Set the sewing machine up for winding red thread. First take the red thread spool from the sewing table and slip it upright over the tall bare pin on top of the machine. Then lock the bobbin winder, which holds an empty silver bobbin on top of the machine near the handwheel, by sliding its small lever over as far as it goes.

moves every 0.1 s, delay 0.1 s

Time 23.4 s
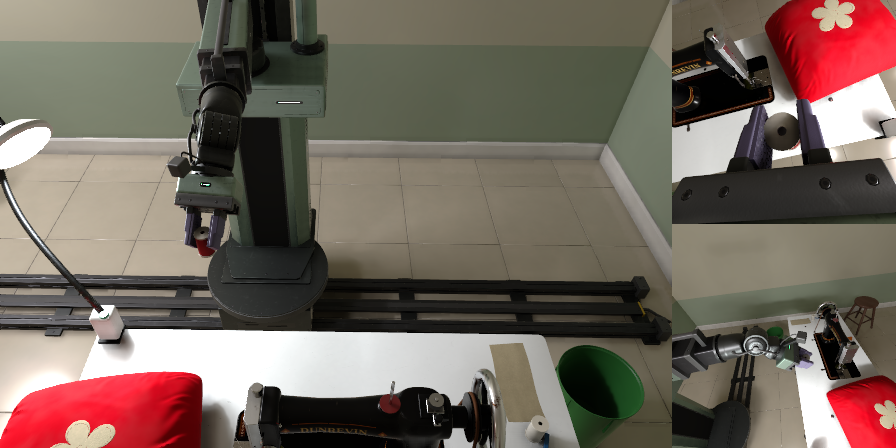C544 R447654396490558419401500513026e449626460

hold
hold
R511500493
R523500486500499500500
R533501480500498500500
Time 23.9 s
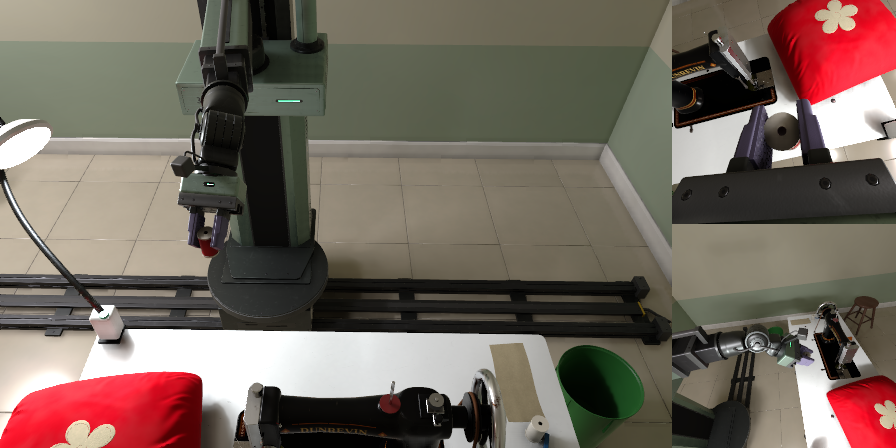C544 R450653394490558419401500512026e451625459

R538500477500498500500
R541500475500498500500
R542500474500498500500
R542500474500498500500
R541500475500498500500
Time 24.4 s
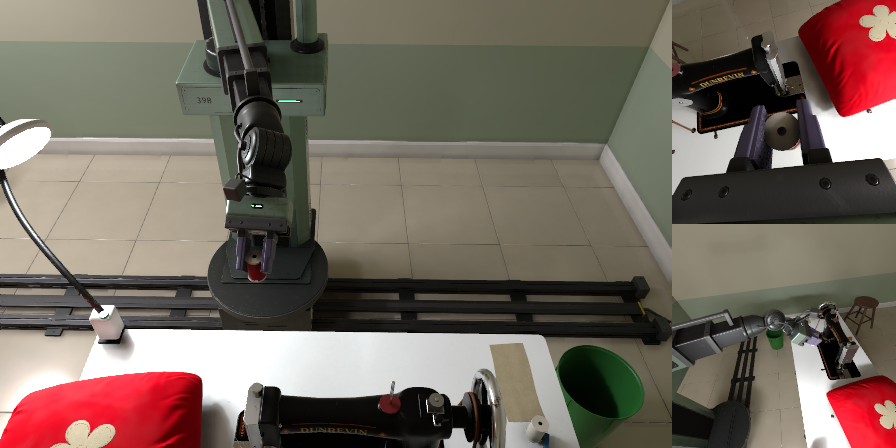C544 R472654381492558419400500509026e467625446

R541500475500498500500
R542499475500497499500
R542499475
R541500475500498500500
R541500475500498500500
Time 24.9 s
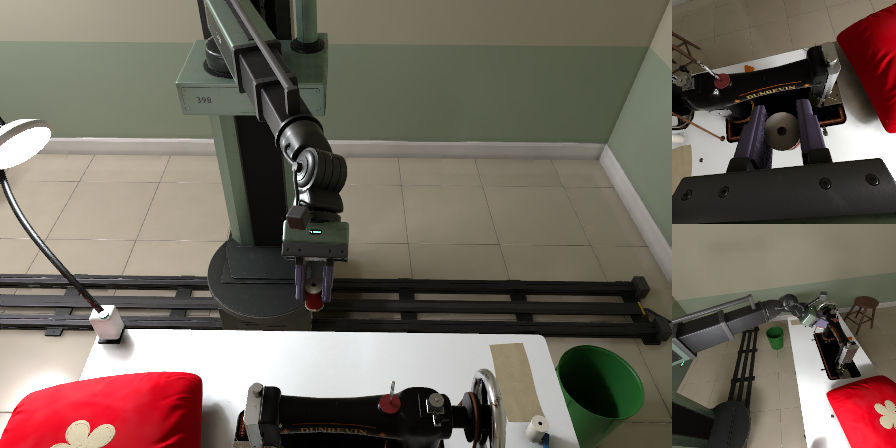C544 R495653367496559419400500506026e486625431

R540500476500498500500
R536499478500498500500
R530499481500498500500
R522499486
R516500491500499499500
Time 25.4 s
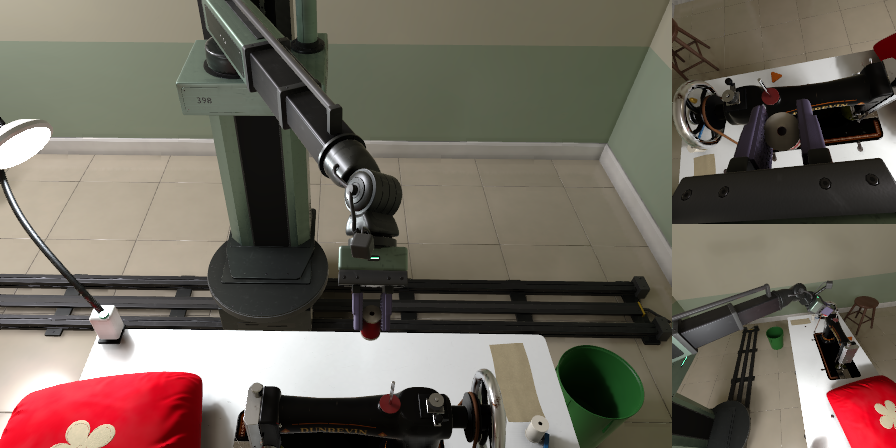C544 R514654355498558419400500502026e504625418

R509500496
hold
hold
hold
R501500490
R503500480
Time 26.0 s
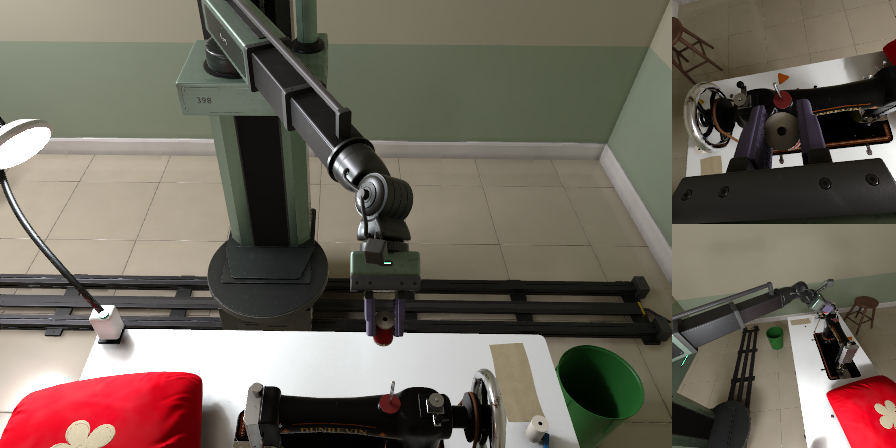C544 R518654353499558419400500502026e507625415

R504500475
R504499475
R503499478
R502500481
R502499487
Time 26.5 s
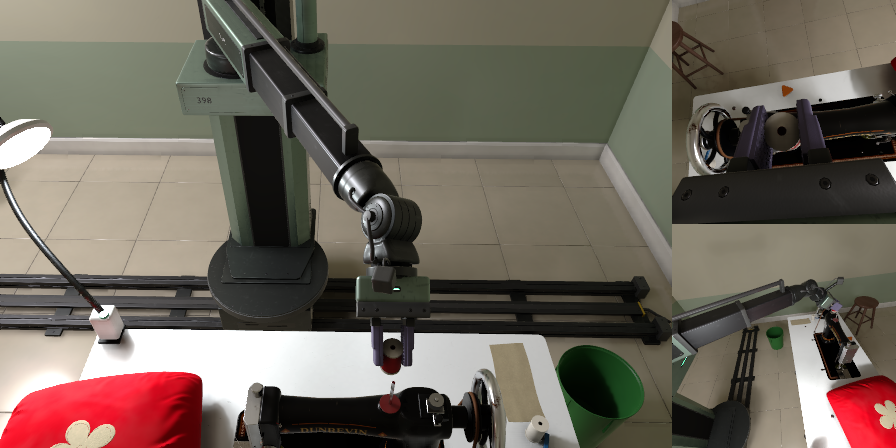C544 R520654341499558419400500502026e510625403

R501499492
hold
R500500499
hold
hold
hold
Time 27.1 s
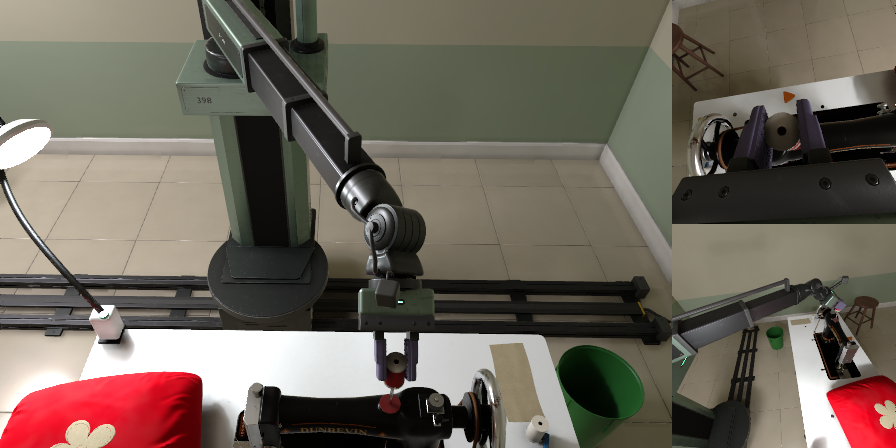C544 R520654337499558419400500502026e510625399

hold
R500501500
R500503500
R500504500
R500504500
R500504500
R500504500
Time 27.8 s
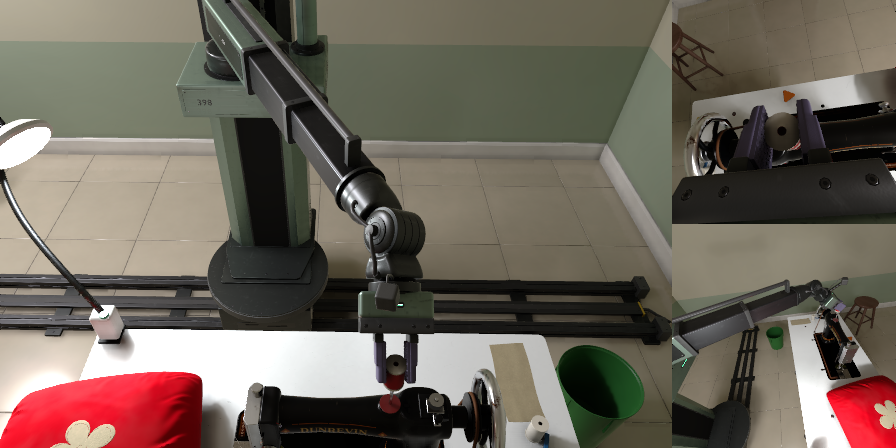C544 R520655337499558419400500502026e510627399

R500503500
R500502500
R500502500
hold
hold
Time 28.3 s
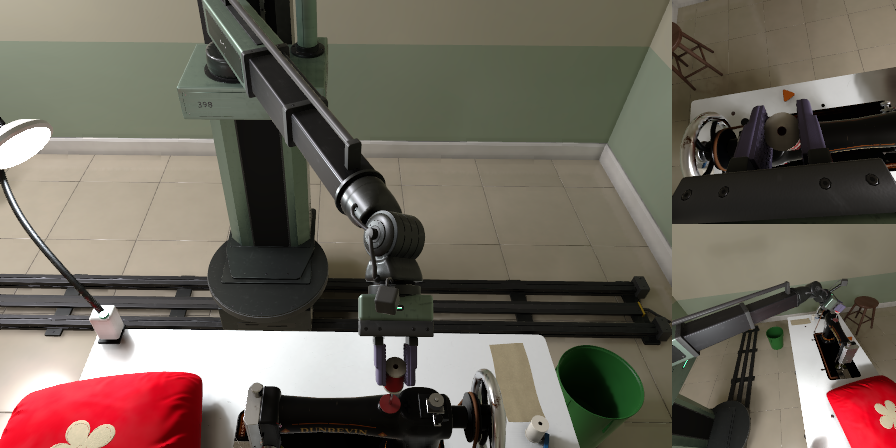C544 R520657337499558419400500502026e510628399

R500502500
R500507500e500508501
R500515500e500515500
R500522500e500520500
R500525500e500522499
R500524500e500522500
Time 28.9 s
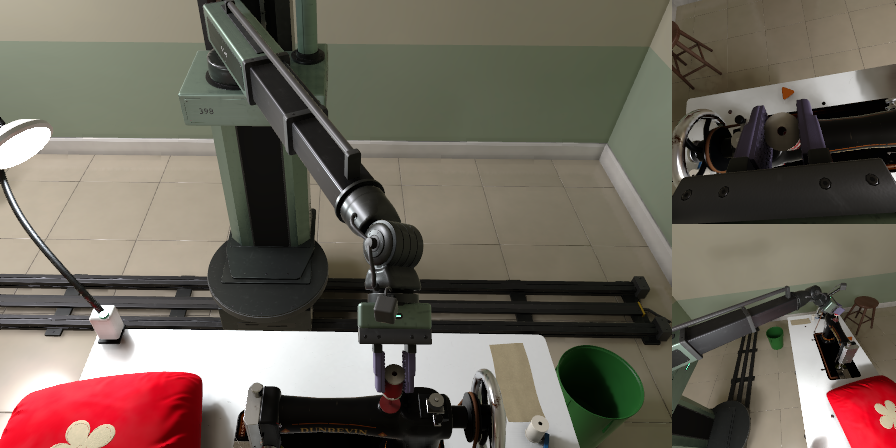C544 R520662337499559419400500502026e510634399

R500519500e500521501
R500511500e500512501
hold
hold
hold
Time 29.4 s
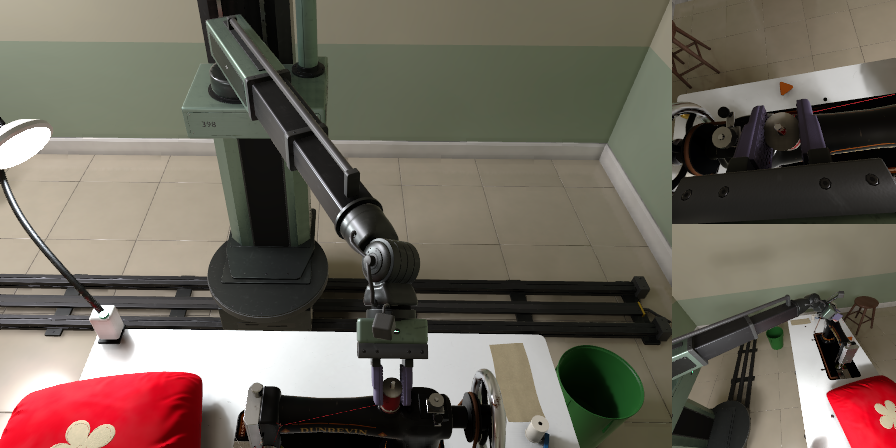C544 R520670337499558419400500502026e510642399

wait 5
R500501499500500500516
hold
hold
hold
hold
R500499501
hold
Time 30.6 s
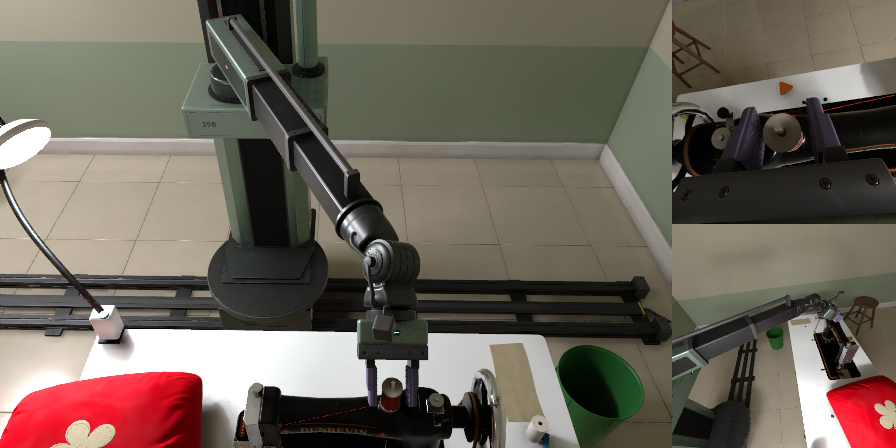C544 R520670337499558419400500502042e510642399

hold
hold
R500499508499500500500
R500497517498500500500
R503495522497500500500
R508494523495500500500
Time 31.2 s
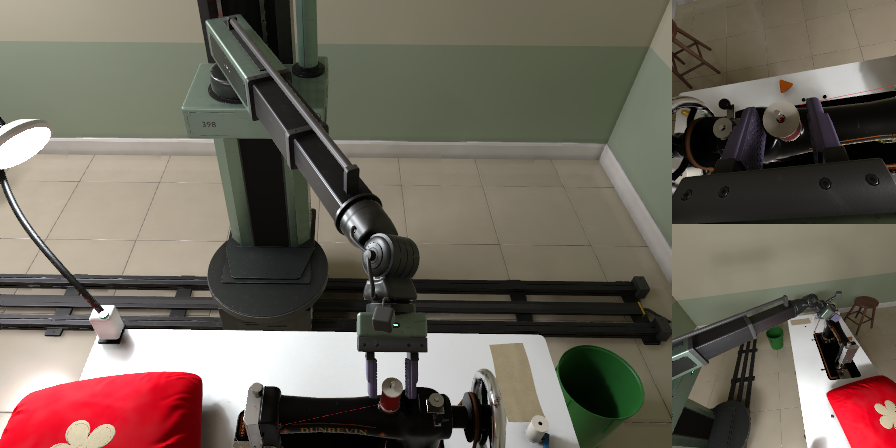C544 R520670341499557418400500501042e510642403

R516493517495500501500
R523493507495500501500
R526495496496500500500
R525497488
R521499481
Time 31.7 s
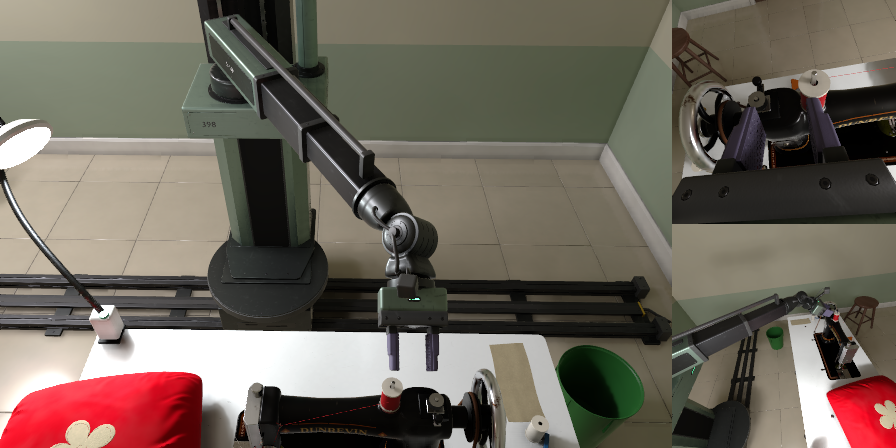C544 R530666347499550413400500502042e518642411

R517501476
R510503474502500500500
R505506474504500500500
R503507478505500500500
R501507482505500500500
